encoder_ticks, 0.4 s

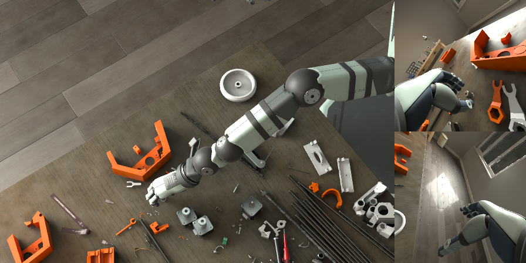R joints 138 -14 62 60 68 -24 -14, 557 76 253, 0 0 -100, 100 0 0, 81, tips 13 -10 103, 18 89 104, 3 90 105, -11 90 102. L joints 107 21 -39 50 -23 -6 24, 651 560 28, 13 9 -99, -87 -47 -16, 34, tips 13 -16 105, 18 -63 105, 4 -63 105, -10 -62 102. Torso joints 572. Camera 364 1109 1652, 13 -41 -90, -98 -21 -5
3615,1889,2754,2726,2823,1775,1886,81,13,-10,103,18,89,104,3,90,105,-11,90,102,3266,2286,1601,2616,1784,1975,2323,34,13,-16,105,18,-63,105,4,-63,105,-10,-62,102,572

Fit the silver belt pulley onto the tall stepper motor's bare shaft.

3615,1889,2755,2727,2823,1775,1886,81,13,-10,103,18,89,104,3,90,105,-11,90,102,3250,2290,1608,2606,1790,1981,2324,23,13,-26,103,18,-56,104,4,-58,104,-10,-58,102,572
